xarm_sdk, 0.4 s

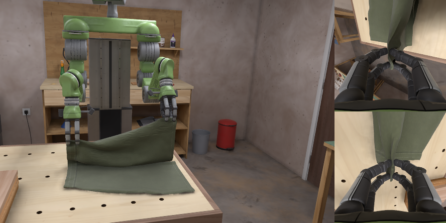R 553 -226 1024, 21 -1 -98, 98 -2 21, 1, tips 18 -3 147, 18 14 147, -18 11 147, -18 -6 146. L 569 186 1107, 49 -1 -87, -87 2 -49, 1, tips 18 5 144, 18 -12 146, -18 -5 146, -18 11 144. Base. Camera 1783 -211 1478, -92 29 -25, 29 96 5
right.set_servo_cartesian([552.9, -226.0, 1023.6, 167.9, 0.2, 88.8])
right.set_gripper_position(6)
right.move_thumb(18.2, -2.5, 146.6)
right.move_index(18.4, 14.3, 146.9)
right.move_middle(-18.4, 10.7, 146.8)
right.move_ring(-18.4, -6.0, 145.8)
left.set_servo_cartesian([568.7, 186.4, 1107.4, -150.7, 0.1, -91.5])
left.set_gripper_position(7)
left.move_thumb(18.4, 4.9, 144.5)
left.move_index(18.4, -12.1, 146.4)
left.move_middle(-18.4, -4.8, 145.6)
left.move_ring(-18.4, 10.7, 144.3)
base.move(0.0, 0.0, 0.0)

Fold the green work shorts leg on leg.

right.set_servo_cartesian([566.3, -226.1, 1017.7, 168.9, 0.0, 88.8])
right.set_gripper_position(0)
right.move_thumb(18.4, 31.9, 120.6)
right.move_index(18.4, -33.6, 110.4)
right.move_middle(-18.4, -37.0, 108.8)
right.move_ring(-18.4, 37.7, 109.2)
left.set_servo_cartesian([591.7, 186.4, 1092.0, -151.1, -0.2, -91.4])
left.set_gripper_position(0)
left.move_thumb(18.2, -25.0, 123.3)
left.move_index(18.4, 33.3, 111.5)
left.move_middle(-18.4, 38.2, 109.4)
left.move_ring(-18.4, -30.6, 114.0)
base.move(0.0, -0.2, 0.0)
